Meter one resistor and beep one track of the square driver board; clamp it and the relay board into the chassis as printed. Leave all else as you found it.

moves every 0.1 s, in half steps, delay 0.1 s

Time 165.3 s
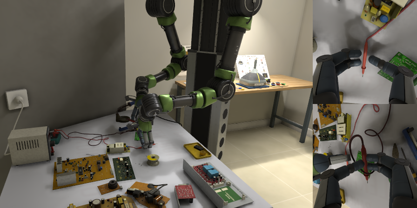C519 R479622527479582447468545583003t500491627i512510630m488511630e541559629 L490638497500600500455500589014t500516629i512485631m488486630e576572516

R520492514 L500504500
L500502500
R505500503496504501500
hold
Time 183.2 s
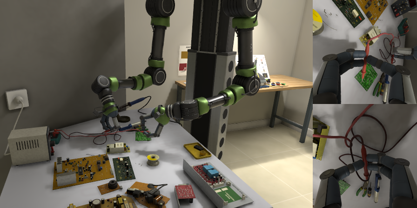C519 R447631519499600500429500570003t500491627i512510630m488511630e500573588 L489621495432572487434446552001t500511628i512494629m488492629e612571535

R504510499
R506522499
R508534500500502498500
R509538502 Lt500485491i500514490
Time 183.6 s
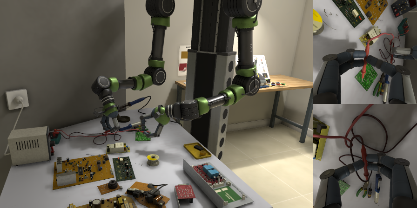C519 R448632519499600500429500570003t500491627i512510630m488511630e500573588 L489621495432572487434446552001t500511628i512494629m488492629e612571535

R506534500
R504526501500500500500
R502518500
R502512501
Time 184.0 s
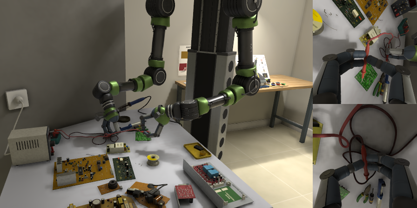C519 R449637519500600500429500571003t500491627i512510630m488511630e501573588 L489621495432572487434446552001t500511629i512494629m488492629e612571535

hold
R502504501
hold
hold
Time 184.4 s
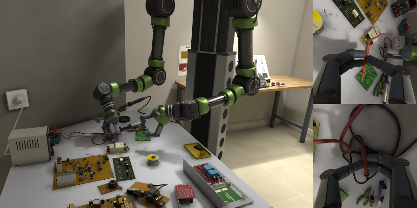C519 R449639519500600500429500570003t500491627i512510630m488511630e500573588 L489621495432572487434446552001t500511629i512494629m488492629e612571535

hold
hold
Rt500508495i500493496m500493496
Rt500500501i500499500m500499500
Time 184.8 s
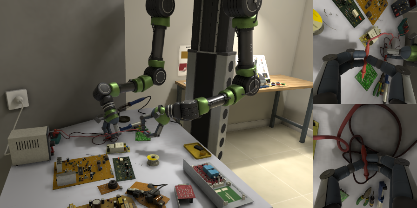C519 R449639519500600500429500570003t500491627i512510630m488511630e501573588 L489621495432572487434446552001t500511629i512494629m488492629e612571535

Rt500498500i500501500m500501500
Rt500498500i500502500m500502500
Rt500497499i500503500m500503500
Ri500503499
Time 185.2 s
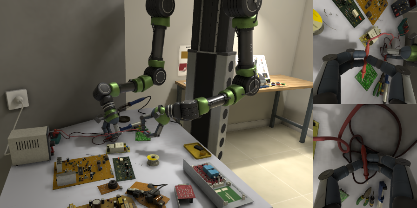C519 R449639519500600500429500570007t500488628i512512631m488512631e501573588 L489621495432572487434446552001t500511629i512494629m488492629e612571535

hold
Rt500499501i500502500m500502500
R500498502t500498502
Rt500498502
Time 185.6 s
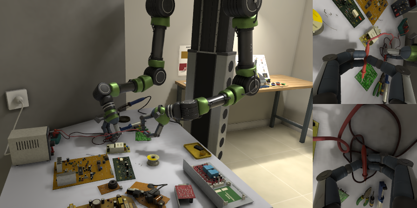C519 R449639519500600500429500570012t500486627i512515630m488515631e501573588 L489621495432572487434446552001t500511629i512494629m488492629e612571535

Rt500498501
R500496502
R500486502
R500466502
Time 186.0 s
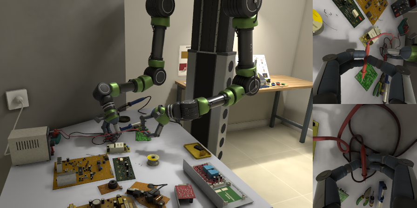C519 R449639519500600500429500570015t500484629i512515630m488516631e501573588 L489621495432572487434446552001t500511629i512494629m488492629e612571535

R490438501497502505500
R469410502493504514500
R451400502489506521500
R439402503488506526500
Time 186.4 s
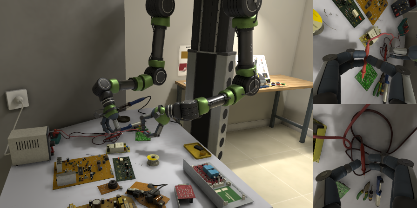C519 R447632519498600499430499571015t500483629i512515630m488516631e501574589 L489621495432572488434446552001t500511629i512494629m488492629e612571535

R447424503489504523500
R464452503
hold
hold
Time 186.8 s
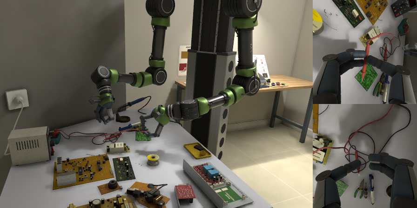C519 R439619519486599493432495573015t500483629i512515630m488516631e501574590 L489621495432572488434446552001t500511629i512494629m488492629e612571535

hold
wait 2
Rt500497503i500503503m500502502
Rt500485512i500515511m500514511
Rt500464519i500536518m500535518
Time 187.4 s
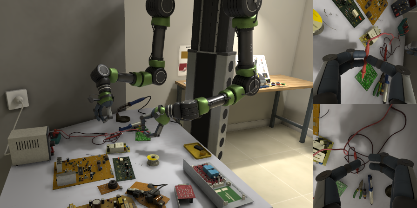C519 R438618519485599493432495573016t500483630i512516631m488516631e501574589 L489621495432572487434446552001t500511629i512494629m488492629e612571535

Rt500451514i500547514m500548514
Rt500458505i500543505m500543505 Lt500484490i500513491
hold
Rt500489497i500512497m500512497
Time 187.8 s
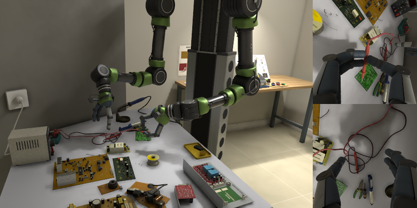C519 R438618519485599493432495573108t500436648i512562649m488562649e501574589 L489621495432572487434446552001t500511628i512493629m488492629e612571535

hold
hold
R494496500498508500500t500508500i500492500m500492500
R483494498498516500500t500513500i500487500m500488500 L499498502
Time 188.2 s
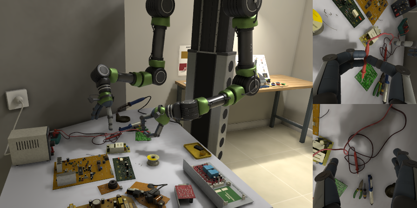C519 R438618519485599493432495573126t500425645i512573646m488573646e501574589 L489621495432572487434446552001t500511628i512493629m488492629e612571535

R466490494499528502500t500512500i500488500m500488500 L493494506501498498500
R450486490499538502500t500511500i500489500m500489500 L481488515504498493500
R439484489499546502500t500511500i500488500m500489500 L458476531506494482500
R435484488497550503500t500511500i500488500m500489500 L434464550510490473500
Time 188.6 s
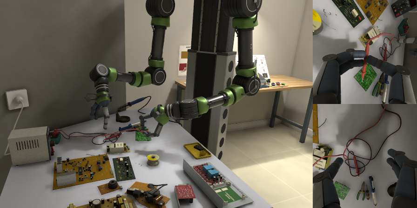C519 R433617518483598494441495580103t500439646i512559647m488559647e500573588 L488620495433573488433446551001t500511628i512493629m488492629e612571534

R433484488497552503500t500511500i500488500m500489500 L413454563512488466500
R433484488497552503500t500511500i500488500m500489500 L402448568513486464500
R433482488497552503500t500511500i500488500m500488500 L400454569512488464500
R433482488499552502500t500511500i500488500m500488500 L403464566510492466500
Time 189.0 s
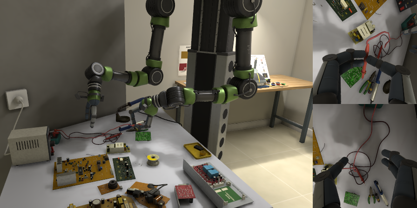C519 R423615516481598498465496593076t500453646i512545647m488546647e496573585 L477615504446583489423456545001t500511628i512493629m488492629e604573526

R433484486497552505500t500512500i500488500m500488500 L410480560509498469500
R432488484497552505500t500512500i500488500m500488500 L413492555507504471500
R432494484497552505500t500512500i500488500m500488500 L416500552506508474500
R432502482497552503500t500513500i500488500m500487500 L418504552506512476500
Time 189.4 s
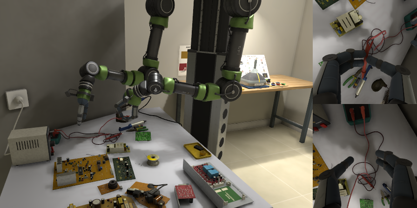C519 R412613514480598502492496600048t500467646i512531647m488532647e491572582 L462611513461592492415468541001t500511628i512493629m488492629e584574522

R432506482499550502500t500512500i500489500m500488500 L425510548506510476500
R432510482499550502500t500508497i500494498m500494498 L436514541506508476500
R432510482499550504500t500503500i500497500m500497500 L463526526506498476500
R431510480497550505500t500507497i500495498m500494498 L492536508506488476500
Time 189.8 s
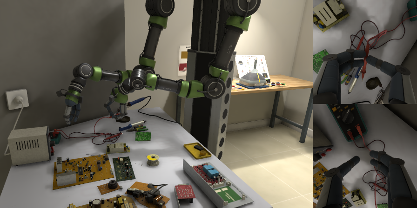C519 R401614512480598507520497598021t500480645i512518646m488519647e484570577 L450613521474597496413478545001t500511628i512493629m488492629e566570521

R433508480497548505500t500516494i500487496m500487496 L519548495506480476500
R435508481497548505500t500503499i500498499m500498499 L533552485506476476500
R442510484499542502500t500508497i500493498m500493498 L543552481505476478500
R451510486499534502500t500491504i500506503m500506503 L544548479504478483500
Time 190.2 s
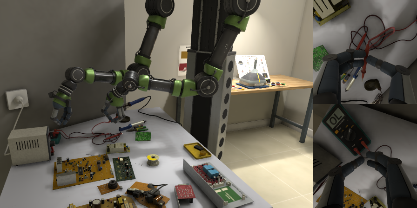C519 R390616509481598511545499589002t500491641i512510644m488511644e477567571 L450620522487599498408489537001t500511628i512493629m488492629e560569521

R462510487499524502500 L546542478503480487500
R470510489499518502500 L548538478502484491500
R475510490499514502500i500503501 L547534476500486492500
R479508491499512502500 L544530477500488494500
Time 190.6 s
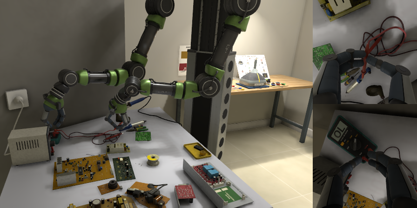C519 R383618507482598513559500581015t500484645i512515646m488515646e472563567 L457627518496600499404496526001t500511628i512493629m488492629e563569520

R483508492500510502500 L536526480500490494500
R488504495500508500500 L528520487501492496500
R493502498 L518512491
R498500499
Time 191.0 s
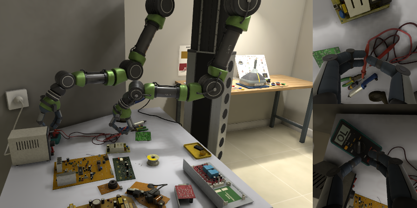C519 R379619506483597514564500577016t500483645i512516647m488516647e469561564 L463632515499600500402500521001t500511628i512493629m488492629e566571520

L506500499
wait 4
R504496501
hold
hold
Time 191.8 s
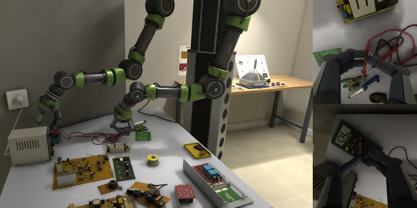C519 R379620505483598514564500577016t500483645i512516647m488516647e468561564 L464633514500600500402500520001t500511628i512493629m488492629e567571520

hold
hold
R496504499 L502506501
R487510497 L502516501
R481518497 L502526501
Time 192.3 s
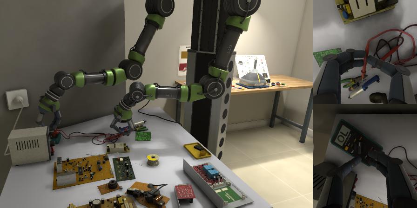C519 R379620505483598514564500577016t500483645i512516647m488516647e468561564 L464633514500600500402500520001t500511628i512493629m488492629e567571520

R479524497 L502530500
R483526498 L502528500
R488526501 L502522500
R495522503 L502516500
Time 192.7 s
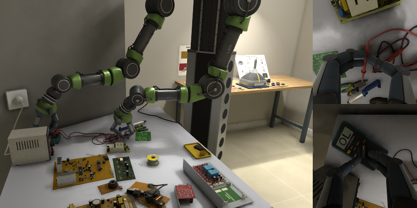C519 R375624505483598514564500577016t500483645i512516647m488516647e465559562 L464637514500600500402500520001t500511628i512493629m488492629e567571520

R499516504 L502510501
R500508502 L502506501t500483487i500513493m500514492
hold
R500500500500500502500
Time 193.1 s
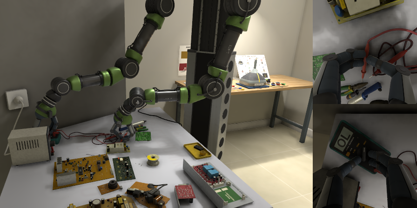C519 R375627505483598514564500577016t500483645i512516647m488516647e464558562 L464639515500600500402500520001t500511628i512493629m488492630e566571520

hold
hold
hold
hold
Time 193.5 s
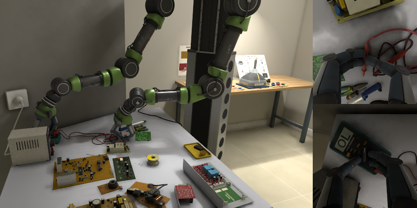C519 R374627505482597514564500577016t500483645i512516647m488516647e464558562 L464640515500600500402500520000t500509626i512493630m488493630e566571520

Rt500501500i500498500m500497500 Lt500485490i500514491m500514491
Rt500504500i500495500m500495500 Lt500489493i500510493m500510493
Rm500495500 Lt500498499i500501497m500501497
Rt500504500i500495500m500495500 Lt500507503i500493500m500493500
Rt500500501i500499500m500499500 Lt500509503i500491500m500491500
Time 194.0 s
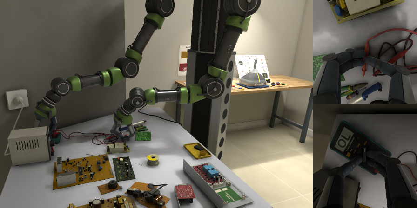C519 R374627505482597514564500577010t500485645i512512647m488512647e464558562 L464640515500600500402500520000t500509626i512492630m488492630e566571520

Rt500504498i500497498m500496498 Lt500510504i500491501m500491501
Lt500505502i500495501m500496501
R502498501 L502498500t500501500i500499500
Rt500505498i500496499m500496498
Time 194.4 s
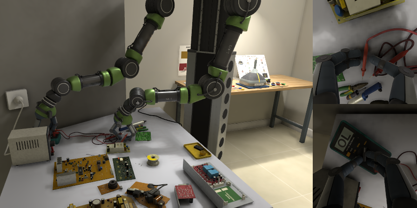C519 R374627505482597514564500577007t500486645i512511646m488511646e464558562 L464640515500600500402500520017t500518630i512484631m488484630e566571520

Rt500505498m500495498
Rt500506498i500495499
Rt500507497i500495498m500494498
R502498501500498500500t500508497i500494498
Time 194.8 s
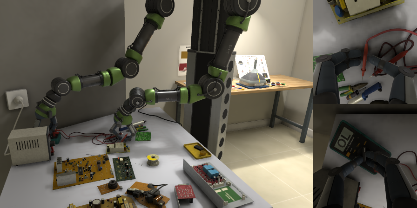C519 R374627505483597514564500577006t500487644i512510646m488510646e464558562 L464639514500600500402500520016t500517629i512484630m488484631e566571520

R502498501500490500500m500494498 L504490499
R503498503500480502500t500509497i500493498m500493498 L504480501
R505498505500468502500 L504462501
R506498507501458504500t500510496i500492497m500492497 L504448501500502502500
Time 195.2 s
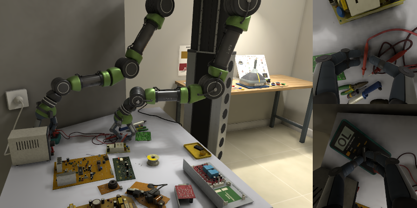C519 R374627505482597514560500580004t500488644i512510646m488510646e464558562 L464638514500600500402500520016t500517629i512484630m488484631e567571520

R506498507501450504500t500511496i500491496m500491496 L511444501500512502500
R504498507500446502500 L521448503503524503500
R504498507500446502500t500512495i500490496m500490496 L530456505503536505500
R504498507500446500500 L538462505503544505500
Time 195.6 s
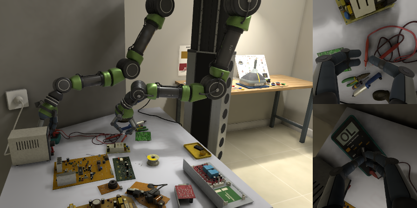C519 R375627506478597509538500593002t500490644i512509646m488508646e465560565 L466630515499600500404499527016t500517629i512484630m488484631e569571520

R504498507500446500500 L540466504501548506500
R504498507498444500500 L543468506501550506500
R502498508498444500500i500490495m500494497 L543468506503550505500
R502500508498444500500 L543468506504550507500
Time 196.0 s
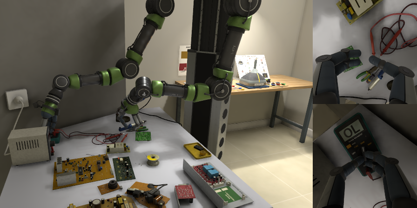C519 R375626507476597503510500599000t500490644i512509646m488506645e464560567 L472625515496600502413496550016t500517629i512484630m488484631e574572520

R502500508500446500500 L541470506504550507500
R502498508500446502500 L543472506504550507500
R501498506502446501500t500509496i500491496 L540478504503550505500
R501498506503446503500t500507497i500493497m500496498 L540486502503550505500
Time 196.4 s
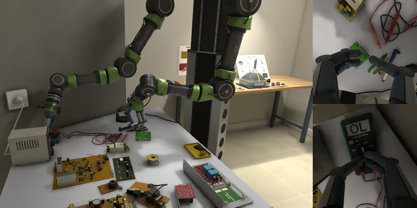C519 R375627508476597496481499598000t500490644i512508645m488507645e461559568 L478620516493600505430491571016t500517629i512484630m488484631e578573520

R501498506505446503500t500506497 L540492502501550506500
R500496506505448505500t500507497 L538496503501550506500
R500496506507448504500t500506497 L538496503501550506500
R499496504508448506500t500506498 L538496503503552505500
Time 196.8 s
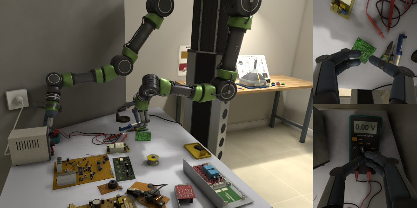C519 R375627509476597492454496589001t500490644i512508645m488507645e457556568 L484619517492599508452489587016t500517629i512484630m488484631e580573520

R499496504508448506500m500496499 L540496502503552505500
R499496504508446506500 L540498502503550505500
R499496504508446508500t500507497i500492497 L536498503503546505500
R499496504508448508500 L532498502501540504500
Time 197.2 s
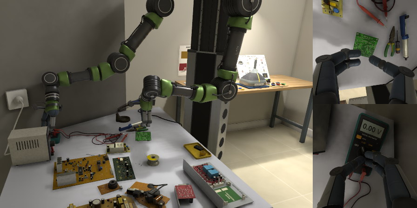C519 R374626510475596489431491572000t500490644i512508645m488507646e452553566 L489619517491599512478486597016t500517629i512484630m488484631e580573519

R499496504508452508500t500505498i500493497 L521498501501528504500
R500496502506458509500t500501500i500497499m500499500
R500496502503470505500
R502498501503484503500
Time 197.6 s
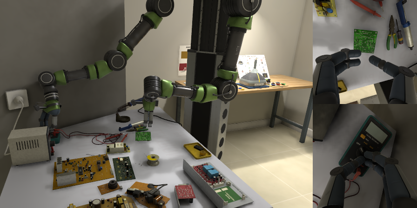C519 R373626510474595486416485552000t500491644i512507645m488506646e449549565 L492619518491599514493485599016t500517629i512484630m488484631e581573519

Rt500501500i500497499
Rt500502499i500498500m500498499
hold
Rt500503499
hold
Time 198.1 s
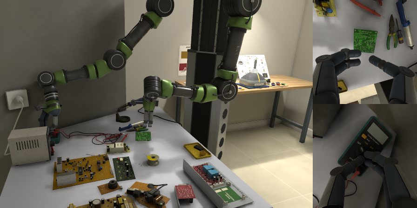C519 R373626510474595486414483548000t500491644i512507645m488506645e448548564 L492619518491599514493485599016t500517629i512484630m488484631e580573519

Rm500499500 Lt500505505i500496504m500496504
Lt500521515i500480514m500480514
Lt500542518i500459518m500459517
Ri500497499 Lt500548511i500451511m500451511
Li500465503m500465503
Lt500521498i500478498m500478498
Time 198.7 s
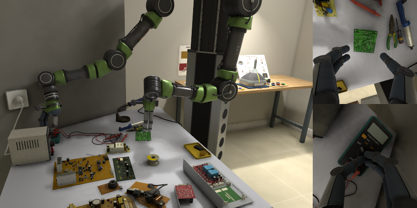C519 R373626510474595486414483548000t500491644i512507645m488506646e448548564 L492619518491599514493485599089t500554648i512448649m488448649e580573519

hold
hold
Ri500498499 L502500501500500498500t500498500i500502500m500502500
Rt500501500i500499500 L502504501501500498500t500489500i500512500m500512500
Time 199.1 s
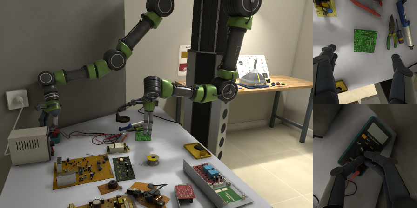C519 R373626510474595486414483548000t500491644i512507645m488506646e448548564 L492619518491599514493485599126t500575646i512426647m488426647e580573519

Rt500499500i500501500m500501500 L500506502501500496500t500489500
R504498499t500498500i500502500m500502500 L500508500501500496500t500490499i500510499m500510499
R504492501t500497500i500504500m500504500 L500508500501500496500t500490499i500510499m500510499
R507486502t500496500i500505500m500505500 L500510500501502496500t500490500i500511500m500511500
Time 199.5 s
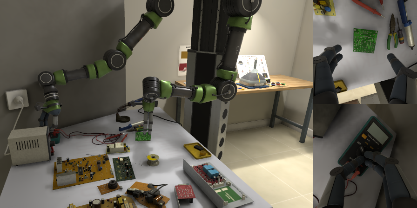C519 R373626510474595486414483548000t500490644i512508645m488507646e448548564 L492620518494599514493485599106t500562646i512440647m488440647e579573519

R514470505t500492501i500510501m500512501 L500510500501502496500t500489500i500512500m500512500
R523456509t500493501 L500510500501502496500t500488500i500512500m500513500
R536446513500502498500t500494501 L500510500501500496500t500489500i500511500m500511500
R549442514500504494500 L500510500501500496500t500496500i500505500m500505500
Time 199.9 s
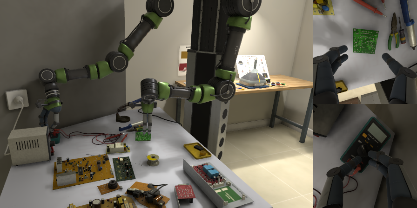C519 R375622511474595486414483548017t500482645i512517646m488517646e451551565 L492621518496599515493485599078t500549646i512454647m488454646e578573518

R566452506500510484500 L498510500500500494500t500495500i500504500m500504500
R580464496501518473500i500501500 L498508500t500498500m500502500
R590478490501524465500 L498510500501500496500t500493500i500505500m500506500
R596484486502526458500 L500510502t500498500i500501500m500501500
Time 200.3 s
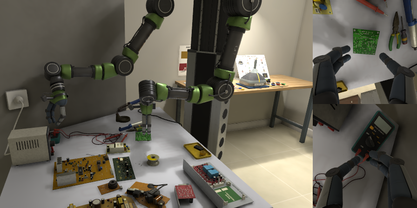C519 R385615512481597487416491553021t500480645i512518646m488519647e457556568 L491623518499599515493485599068t500544646i512458647m488459646e576572518

R597488486501528456500 L502510501501500498500t500492499i500506500m500506500
R599488483501528456500 L502510501t500501500i500499500m500499500
R599488483499528457500 L502510501i500499500m500498500
R601488483499528457500 L502510501
